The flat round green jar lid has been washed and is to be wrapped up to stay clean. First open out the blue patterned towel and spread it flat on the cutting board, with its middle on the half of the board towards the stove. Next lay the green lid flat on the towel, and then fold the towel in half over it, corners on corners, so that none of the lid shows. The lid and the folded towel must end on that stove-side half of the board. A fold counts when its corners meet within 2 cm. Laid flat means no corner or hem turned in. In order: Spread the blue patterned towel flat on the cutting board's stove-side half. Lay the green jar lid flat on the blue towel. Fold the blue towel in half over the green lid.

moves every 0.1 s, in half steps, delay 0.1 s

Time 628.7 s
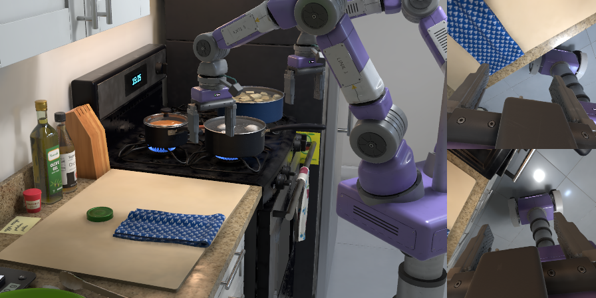C519 R561618697500600500585500552094e633546682 L495626634500600500586500552094e554539597

hold
L491512493500508500500
L473532481500520500500
L461548473500530500500
L455556469500534500500
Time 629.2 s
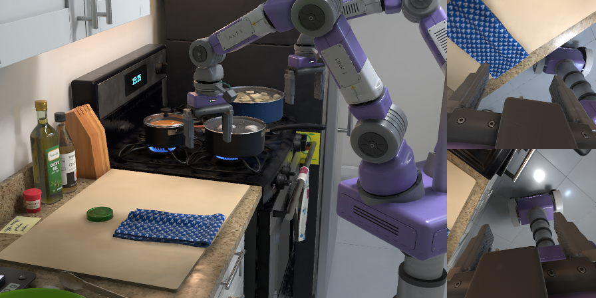C519 R561617697500600500585500552094e633546682 L491630632500600500590500543094e552541598

L455556469500536500500
L457554468500536500500
L457554468501536502500
L455556469501536502500
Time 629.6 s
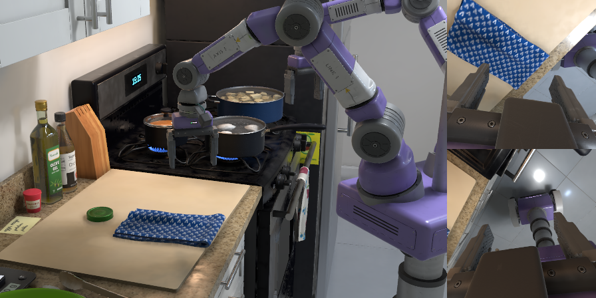C519 R561618697500600500585500552094e633546682 L483641626501600500598500521094e543546600

L455556469500536500500
L455556469500536500500
L458552470500532500500
L463546472501530502500
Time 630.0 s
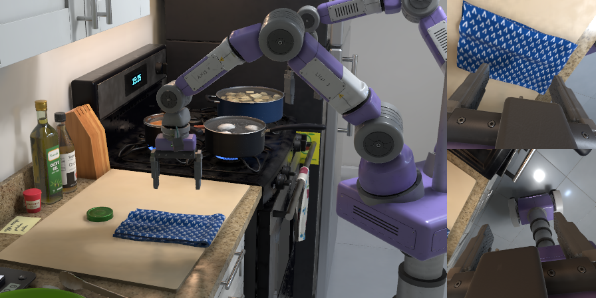C519 R561618697500600500585500552094e633546682 L472654618501600500600499491094e534554600

L475532482501522502500
L488514492
hold
hold
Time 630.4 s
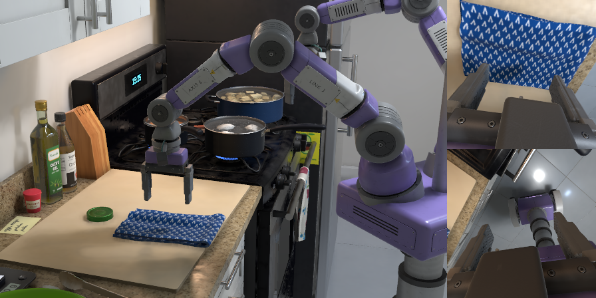C519 R561618697500600500585500552094e633546682 L468660615500600500598500479094e529560599

L502502499
L502524499
L502550499500502500500
L504566499
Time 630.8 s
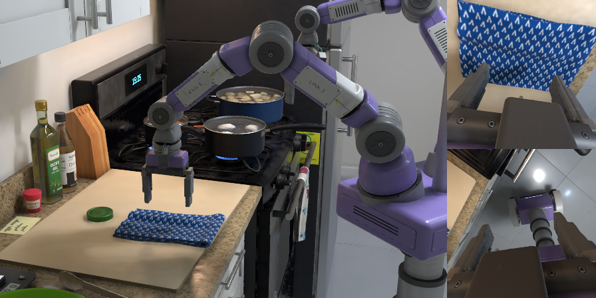C519 R561618697500600500585500552094e633546682 L468663615500600500598500479094e528561599

L504566499500502500500
L502552499
L500536500
L500526500
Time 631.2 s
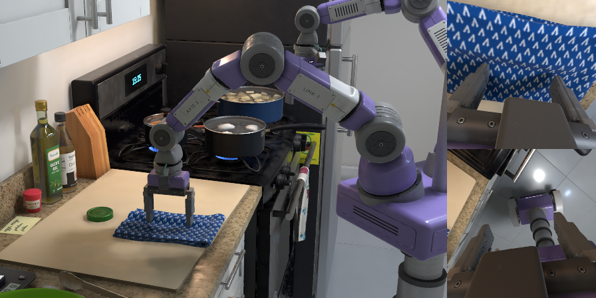C519 R561618697500600500585500552094e633546682 L468676614500600500597500478094e524567600

L500524500
L500514500
hold
hold
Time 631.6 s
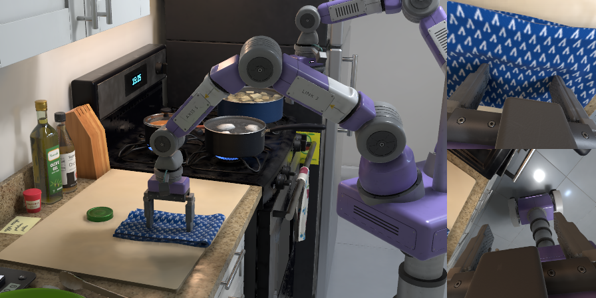C519 R561617697500600500585500552094e633546682 L468679614500600500597500478094e522570600

hold
L498506501500486500500
L496506501500472500500
L496506501499466498500
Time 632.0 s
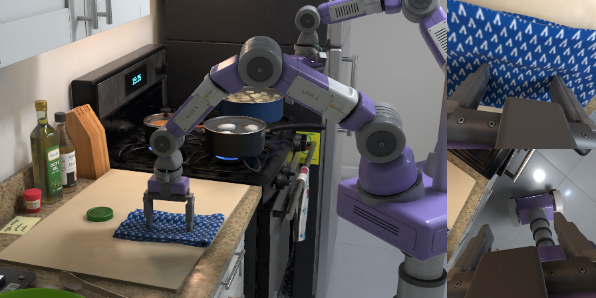C519 R561618697500600500585500552094e633546682 L468679614500600500599501484094e522570600

L496506500499464498500
L496504501500462500500
L496504501500464500500
L496504500500464500500
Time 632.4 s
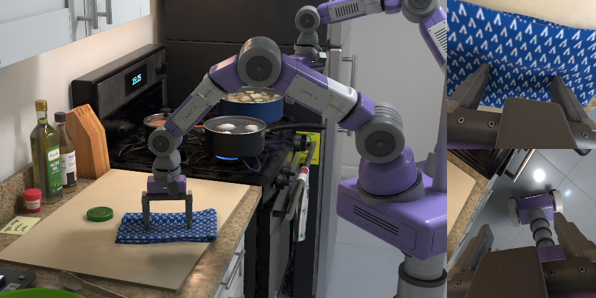C519 R561618697500600500585500552094e633546682 L467678615500600500599500510094e522570602

L496504500500464500500
L498504501500464500500
L500504500499464498500
L502504499499464498500
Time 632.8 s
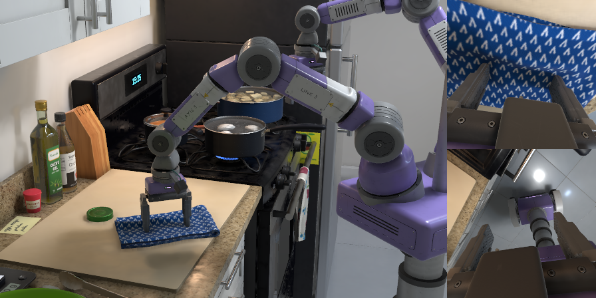C519 R561618697500600500585500552094e633546682 L466678614500600500594500535094e522570604

L502504499500464500500
L504504499500462500500
L504502499500462500500
L504504499500464500500
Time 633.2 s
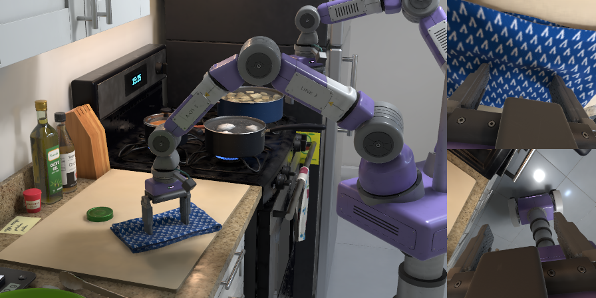C519 R561618697500600500585500552094e633546682 L467678614500600500581500558094e522570606

L504504499500464500500
L502504499500464500500
L501502502500464500500
L500504500499464498500
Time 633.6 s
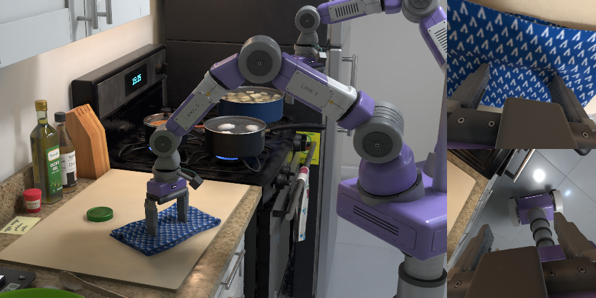C519 R561618697500600500585500552094e633546682 L467678614499600500564501577094e523569608

L500504500501464497500
L500502500500464500500
L500504500500464500500
L500504500500464500500
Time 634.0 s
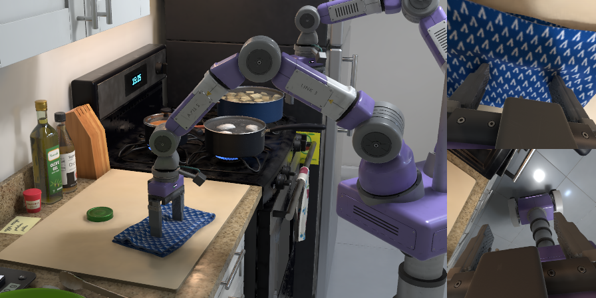C519 R561618697500600500585500552094e633546682 L467678614500600500542500591094e523570609

L500504500500466500500
L501504502500478500500
hold
hold
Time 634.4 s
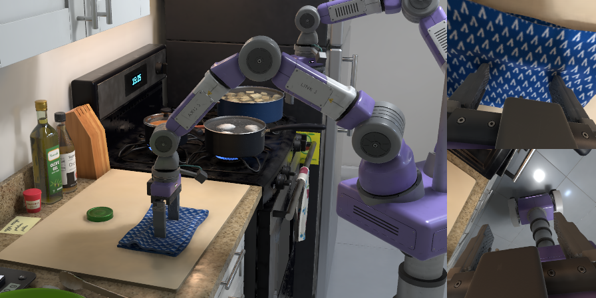C519 R561618697500600500585500552094e633546682 L467678614499600500524500597094e523570611

L500478496
L497454488
L490444465
L485450441500504500500
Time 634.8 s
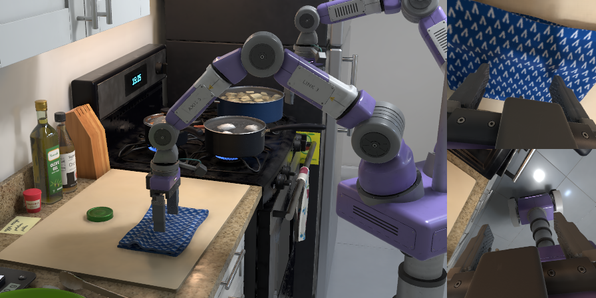C519 R561618697500600500585500552094e633546682 L466672612499600500524500597094e524567610

L481460419500506500500
L478472414499506498500
L479480422499506498500
L484486440500506500500
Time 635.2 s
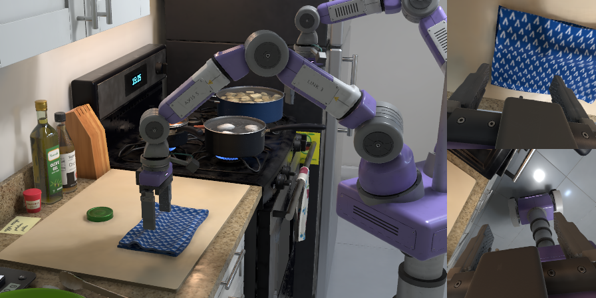C519 R561618697500600500585500552094e633546682 L462664595500600500527500596094e525565602

L493490466
hold
L500500500
hold
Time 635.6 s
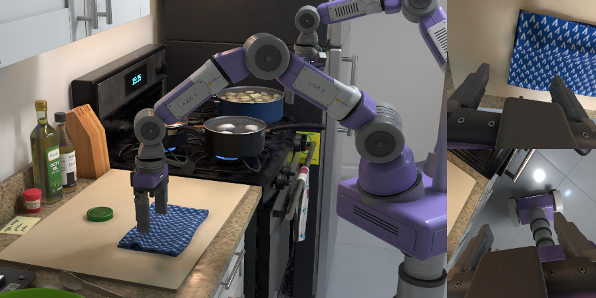C519 R561618697500600500585500552094e633546682 L461663589500600500529500596094e525566598

hold
hold
L497514499500500500460
L493530499500502500460
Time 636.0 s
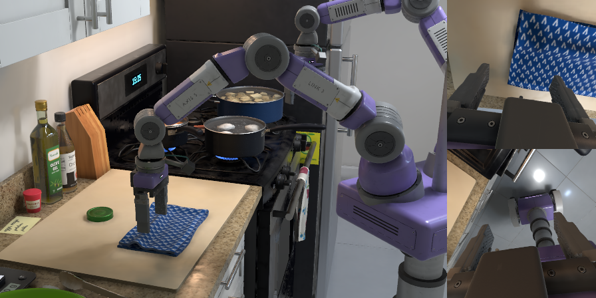C519 R561618697500600500585500552094e633546682 L461663589500600500529500596094e525566598

L492536497500502500460
L491534495500502500500
L492532497500502500460
L495532498500502500460
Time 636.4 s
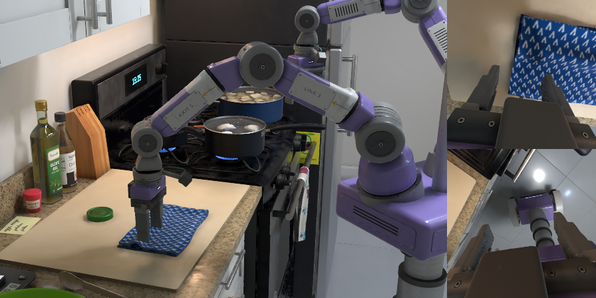C519 R561618697500600500585500552094e633546682 L459670588500600500531500595058e522571598

L496526500500502500470
L498524501
L500520500
L500518500
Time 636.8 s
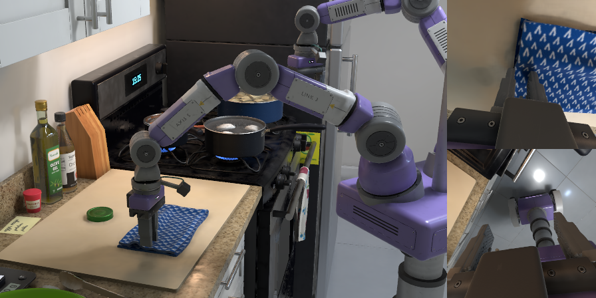C519 R561618697500600500585500552094e633546682 L458676588500600500532500595021e520575598

L500512500
hold
hold
hold
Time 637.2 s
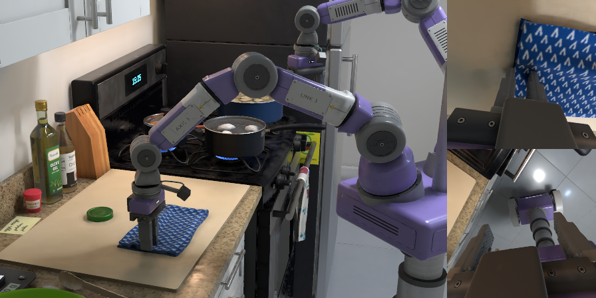C519 R561618697500600500585500552094e633546682 L458678588500600500532500595021e519576598

L500500500500500500490
L500500500500500500490
L500500500500500500490
L499500498500500500493
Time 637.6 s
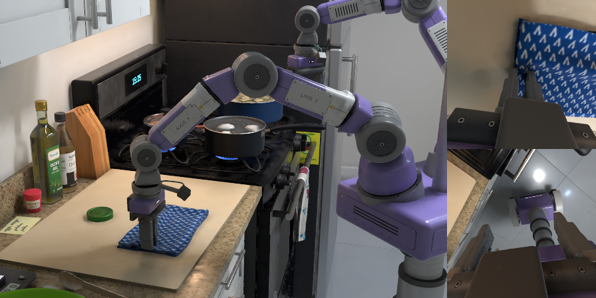C519 R561618697500600500585500552094e633546682 L458678588500600500532500595011e519576598

L499502498500500500494
L500502500500500500494
hold
hold
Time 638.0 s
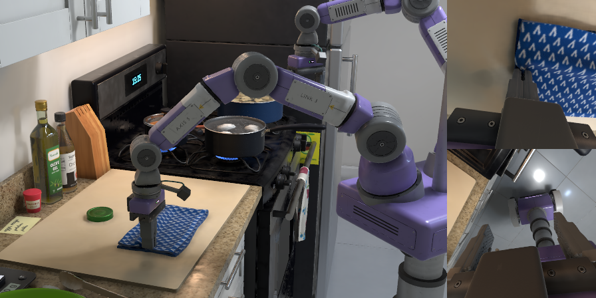C519 R561618697500600500585500552094e633546682 L458678588500600500532500595003e519576598

hold
hold
hold
hold
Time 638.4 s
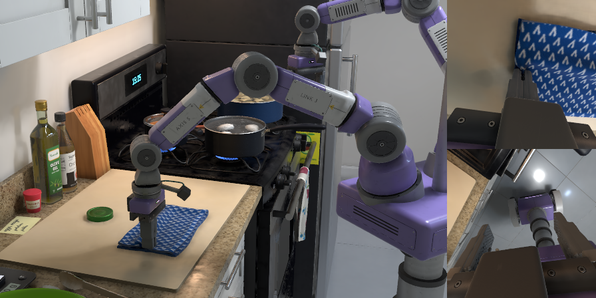C519 R561618697500600500585500552094e633546682 L458678588500600500532500595003e519576598

hold
hold
hold
hold
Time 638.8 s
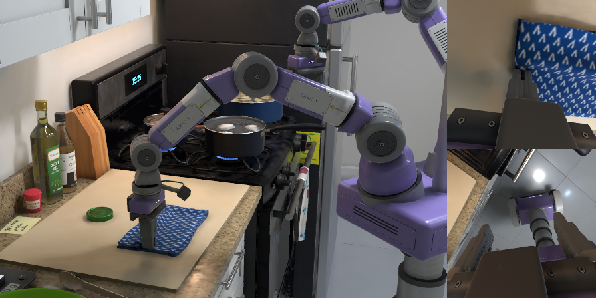C519 R561618697500600500585500552094e633546682 L458678588500600500532500595003e519576598

hold
hold
hold
hold
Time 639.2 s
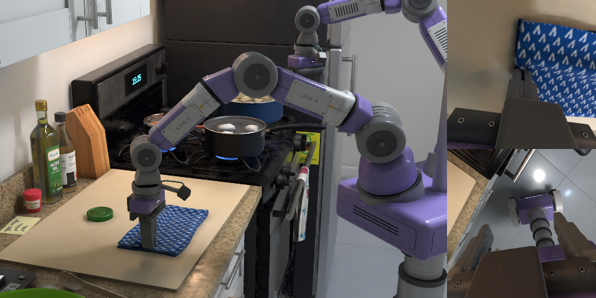C519 R561618697500600500585500552094e633546682 L458678588500600500532500595003e519576598

hold
hold
hold
hold
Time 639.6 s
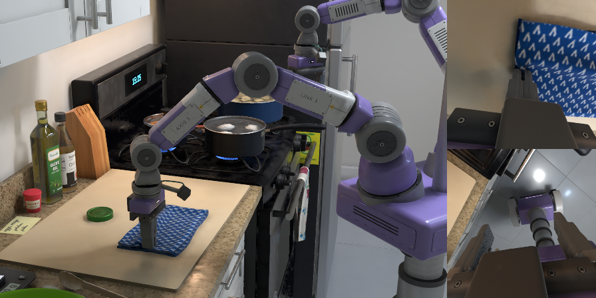C519 R561618697500600500585500552094e633546682 L458678588500600500532500595003e519576598

hold
hold
hold
hold
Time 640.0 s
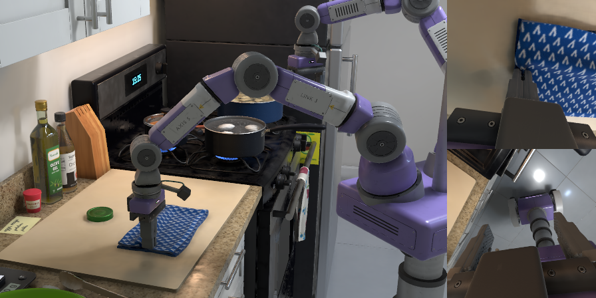C519 R561618697500600500585500552094e633546682 L458678588500600500532500595003e519576598

hold
hold
hold
hold
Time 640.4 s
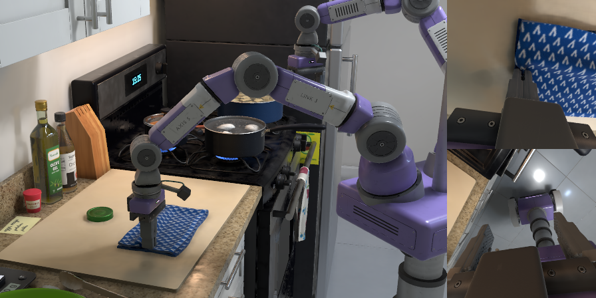C519 R561618697500600500585500552094e633546682 L458678588500600500532500595003e519576598

hold
hold
hold
hold
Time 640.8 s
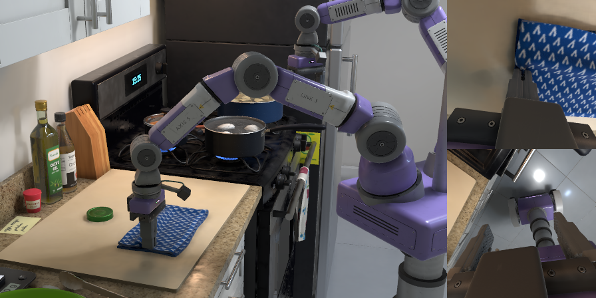C519 R561618697500600500585500552094e633546682 L458678588500600500532500595003e519576598

hold
hold
hold
hold
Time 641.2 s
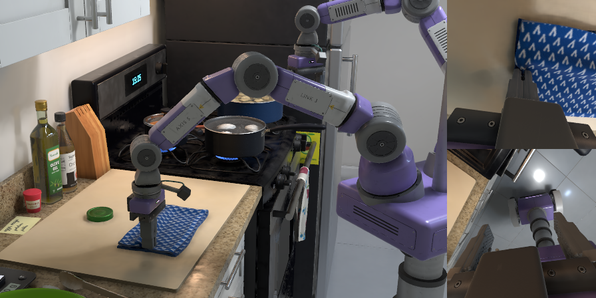C519 R561618697500600500585500552094e633546682 L458678588500600500532500595003e519576598

hold
hold
hold
hold
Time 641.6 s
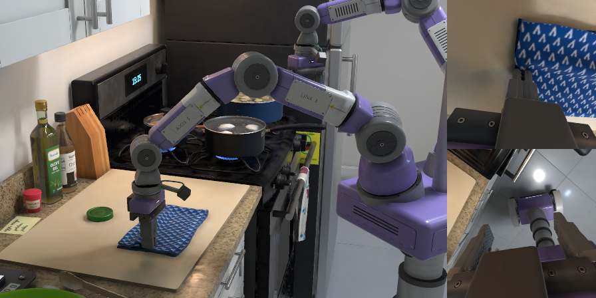C519 R561618697500600500585500552094e633546682 L458678588500600500532500595003e519576598

hold
hold
hold
hold
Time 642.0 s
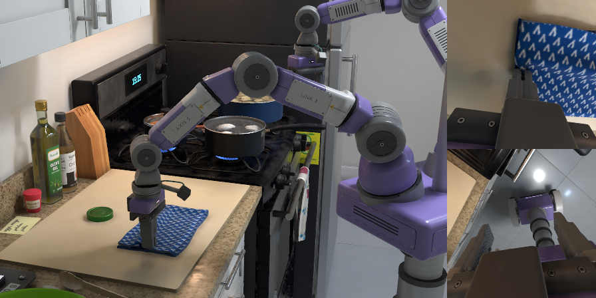C519 R561618697500600500585500552094e633546682 L458678588500600500532500595003e519576598

hold
hold
hold
hold
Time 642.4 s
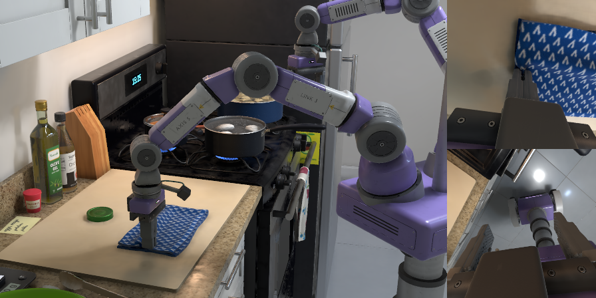C519 R561618697500600500585500552094e633546682 L458678588500600500532500595003e519576598

L504478511
L509452527
L511436539
L513432544501500502500
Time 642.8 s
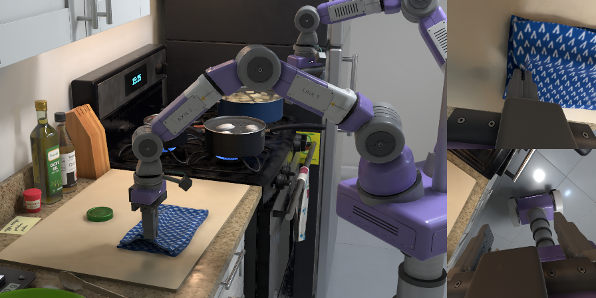C519 R560618697500600500585500552094e633546682 L459671592500600500532500595003e521572599

L517428553499498503500
L522426565495498504500
L525426572495500504500
L525426574496500506500
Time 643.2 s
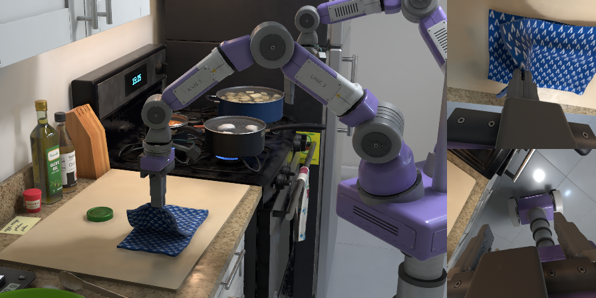C519 R561618697500600500585500552094e633546682 L464656604497600498531503595003e528561604

L524430576494500507500
L526434580494500507500
L527440584494498507500
L527446588492498507500
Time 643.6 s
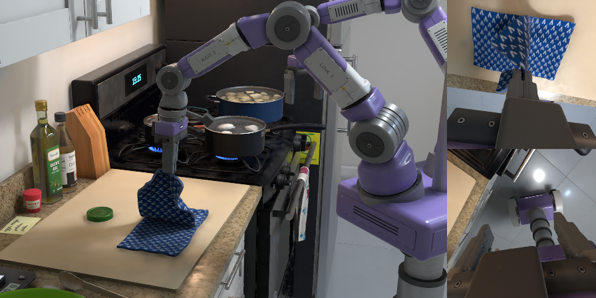C519 R561618697500600500585500552094e633546682 L469641621492599494531508595003e538550609

L530456591492498507500
L529464594493498509500
L530476596491500510500
L531490598491500510500
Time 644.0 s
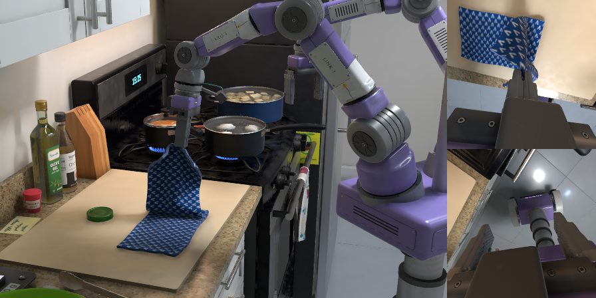C519 R561618697500600500585500552094e633546682 L475632641485598488528515595003e545546615

L532510595493498509500
L530530589495498509500
L526550580496500506500
L523564573497500503500
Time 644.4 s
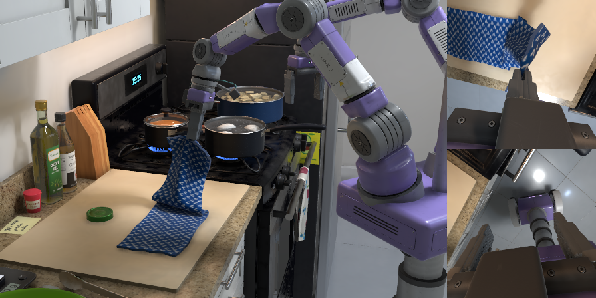C519 R561618697500600500585500552094e633546682 L482635661479596483527522594003e548547626

L521570567497500503500
L520570565497500503500
L520564561499500503500
L518560555499500503500
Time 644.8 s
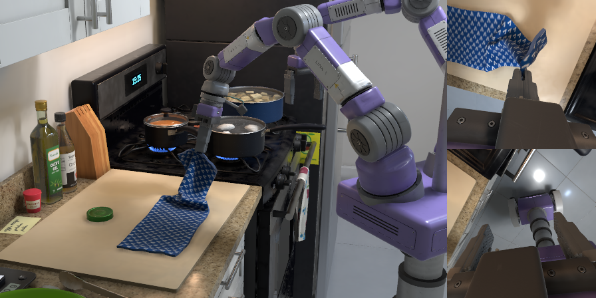C519 R561618697500600500585500552094e633546682 L487650675477595480526525593003e547555640

L516554550
L516548545
L515544543
L515544542
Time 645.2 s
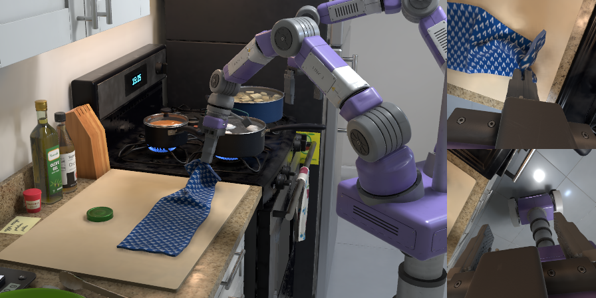C519 R561618697500600500585500552094e633546682 L490661686476595480526526593003e547564650

L512544540
L510542537
L510538530
L509534527
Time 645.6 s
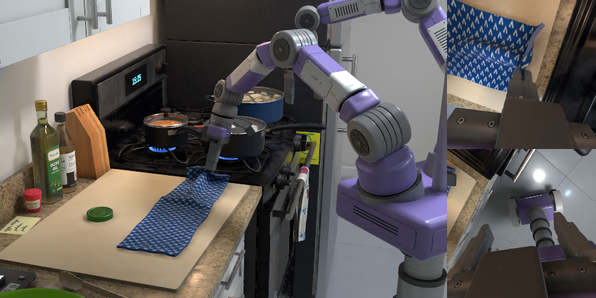C519 R561618697500600500585500552094e633546682 L493671694476595480526526593003e547572658

L508532525
L506530521
L503518512
L501506504
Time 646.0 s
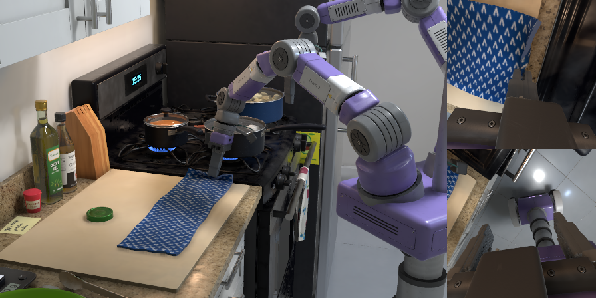C519 R561618697500600500585500552094e633546682 L494677699476595480526526593003e547579662

hold
hold
hold
L500500500500500500517
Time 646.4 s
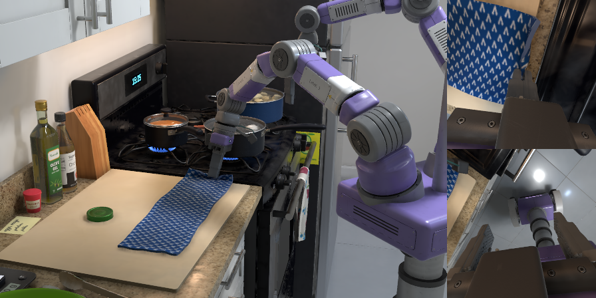C519 R561618697500600500585500552094e633546682 L494677699476595480526526593003e548580662

hold
hold
hold
hold
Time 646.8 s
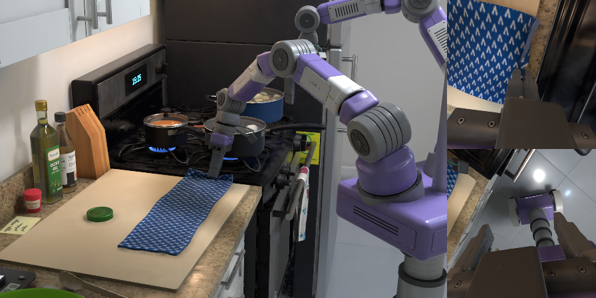C519 R561618697500600500585500552094e633546682 L495677699476595480526526593011e548579662

hold
hold
hold
L504502516514502497500
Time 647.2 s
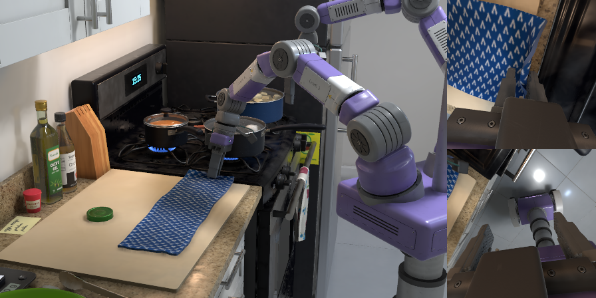C519 R561618697500600500585500552094e633546682 L495677699476595480526526593020e548580662

L508502529527504491500
L512500534532506489500
L511498532530506490500
L506486521519504494500
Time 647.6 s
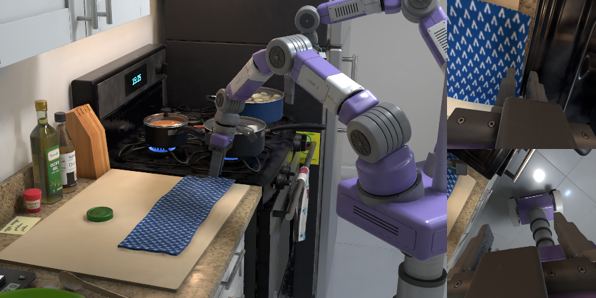C519 R561618697500600500585500552094e633546682 L496678705481598499530507595020e545576658

L502472506507502497500
L501454487
L495440467
L492432454
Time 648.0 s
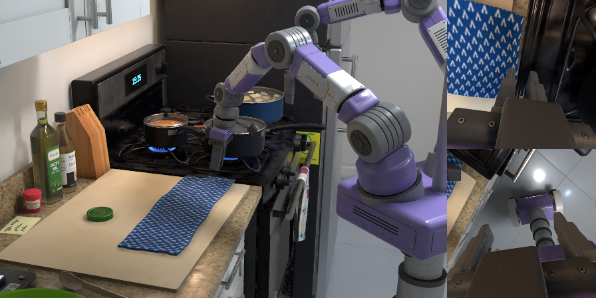C519 R561618698500600500585500552094e633546682 L497670705483598505531501595020e543571653

L491430445499500498500
L492432437499500496500
L489436431499500496500
L490446437499500496500
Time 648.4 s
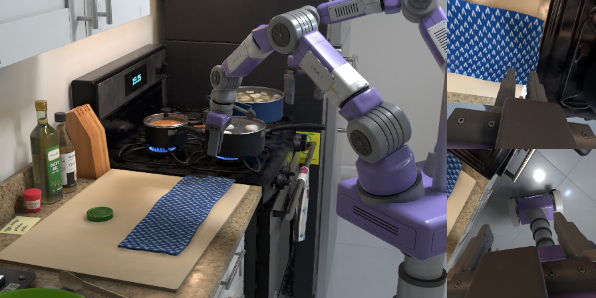C519 R561618697500600500585500552094e633546682 L495655692485599505531500595020e544559642

L491458452499500496500
L496478474
hold
L500500500
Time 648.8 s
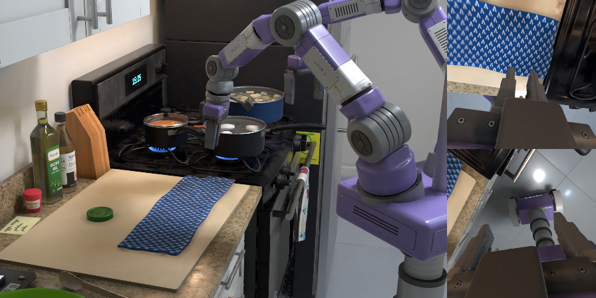C519 R561618697500600500585500552094e633546682 L493648684487599504531500595020e545552633

hold
L497500497500498500540
L475508482501498502540
L448516463501498504540
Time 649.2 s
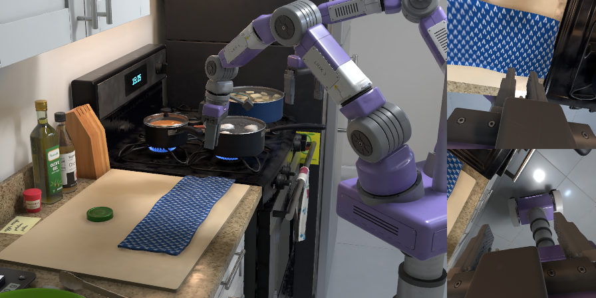C519 R561618697500600500585500552094e633546682 L493648683486599504531500595020e545552633

L427522447502496506540
L416524441502496506540
L415526439500496506540
L415526439500496506540
